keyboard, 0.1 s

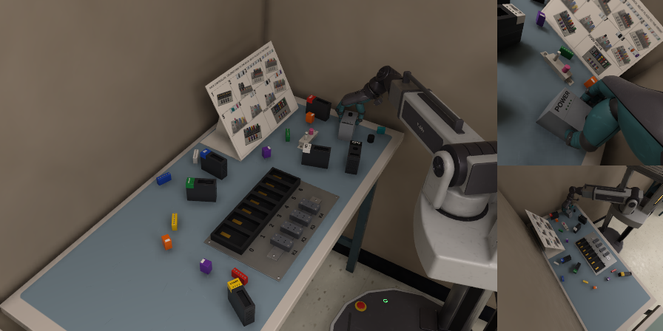R 399 1078 1534, 0 100 0, -94 0 34, 46, tips 16 15 122, 21 76 123, 4 76 123, -12 77 120, -28 84 106. Base. Camera 1142, 1 65 76, 100 -1 0

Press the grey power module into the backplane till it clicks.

> x15 thumb 0 1 0 index 0 -1 0 middle 0 -2 0 little 0 -4 1
